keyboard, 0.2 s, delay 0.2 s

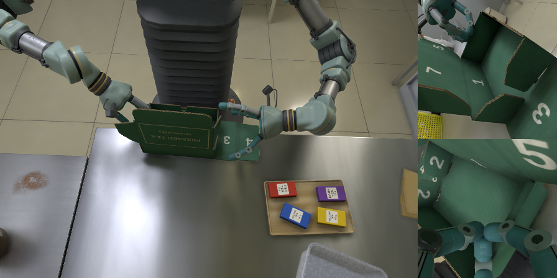R -163 714 417, 65 72 -24, -72 69 12, 1, tips 0 -12 146, 6 1 144, -7 -1 142. L 73 703 398, -95 29 6, 22 53 82, 142, tips 0 91 141, 79 -46 141, -79 -46 141. Base. Camera 789, 2 89 45, 100 -2 0

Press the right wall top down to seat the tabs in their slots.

R> a1 r14 w7 i3 e3 j2 z11 thumb 0 -7 1 index 6 4 2 middle -6 4 2 L> d12 r18 w4 k16 e6 l9 x9 thumb 0 -4 0 index -7 4 0 middle 7 4 1
